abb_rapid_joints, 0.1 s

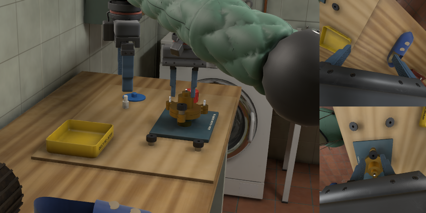R joints -24 136 22 128 120 -60 150, 591 -307 133, -1 0 -100, 98 -21 -1, 40. L joints 107 21 -87 92 -74 98 -108, 765 -57 247, 0 0 -100, 0 100 0, 110. Torso joints 563. Camera 854 987 553, -15 -93 -33, -99 14 4
T_ROB_R: MoveAbsJ [-23.7,135.9,22.2,127.6,120.4,-59.6,150.1], vmax, fine, tool0;
T_ROB_R: g_MoveTo 39.7;
T_ROB_L: MoveAbsJ [106.7,21.1,-87.4,91.6,-74.5,97.9,-108.2], vmax, fine, tool0;
T_ROB_L: g_MoveTo 110.0;
Set_torso [563.3];

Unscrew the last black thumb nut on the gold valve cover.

T_ROB_R: MoveAbsJ [-24.0,136.3,21.6,127.8,119.9,-58.6,151.9], vmax, fine, tool0;
